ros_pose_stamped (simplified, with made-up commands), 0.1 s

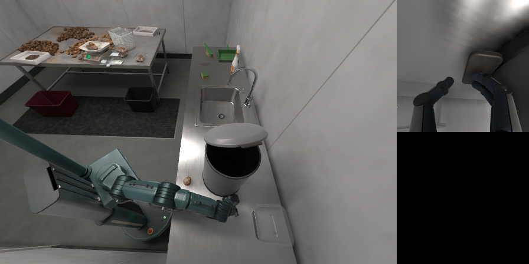R 454 -534 953, 47 -14 -87, 33 94 3, 29, tips 0 -23 122, 10 20 121, -10 22 123. Camera 225 -493 1824, 40 42 -82, 73 -68 0
pose: {position: {x: 0.4537, y: -0.5345, z: 0.9530}, orientation: {x: 0.168, y: 0.953, z: -0.028, w: 0.250}}
gripper: {position: 0.0294}
thumb: {thumb_x: 0.0000, thumb_y: -0.0228, thumb_z: 0.1219}
index: {index_x: 0.0097, index_y: 0.0203, index_z: 0.1208}
middle: {middle_x: -0.0097, middle_y: 0.0217, middle_z: 0.1229}

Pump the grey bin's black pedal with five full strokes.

pose: {position: {x: 0.4513, y: -0.5358, z: 0.9377}, orientation: {x: 0.165, y: 0.955, z: -0.031, w: 0.245}}
gripper: {position: 0.0309}
thumb: {thumb_x: 0.0000, thumb_y: -0.0231, thumb_z: 0.1219}
index: {index_x: 0.0097, index_y: 0.0231, index_z: 0.1238}
middle: {middle_x: -0.0097, middle_y: 0.0226, middle_z: 0.1228}
